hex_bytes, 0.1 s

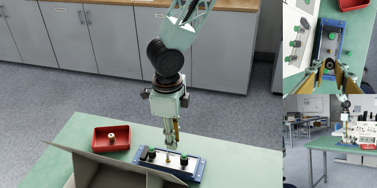R 23 791 718, 2 100 0, 33 -1 94, 27. Camera 921, -7 63 78, 99 11 0

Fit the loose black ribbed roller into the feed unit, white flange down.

83C7ED8367F77FD816FF5
